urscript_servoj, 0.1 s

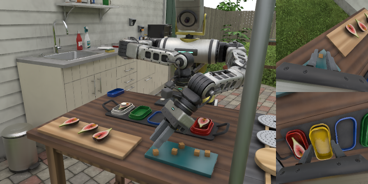R joints 97 1 -96 78 98 -85 80, 433 66 51, 0 0 -100, -6 -100 0, 57. L joints 82 12 -73 38 93 -60 -34, 691 57 61, 38 -50 -78, -80 -60 0, 26. Torso joints 354. Base. Camera 1248 250 407, -86 -39 -31, -41 91 0
servoj([1.6845, 0.0227, -1.6769, 1.3681, 1.7049, -1.4916, 1.3986]) # right
rq_move(122) # right
servoj([1.4316, 0.2050, -1.2685, 0.6639, 1.6269, -1.0394, -0.5857]) # left
rq_move(194) # left
set_torso([0.354])
set_base([0.000, 0.000, 0.0000])

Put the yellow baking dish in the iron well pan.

servoj([1.6609, 0.0226, -1.6908, 1.3699, 1.6839, -1.4718, 1.4016]) # right
rq_move(131) # right
servoj([1.3955, 0.2166, -1.2745, 0.6944, 1.6022, -0.9995, -0.5581]) # left
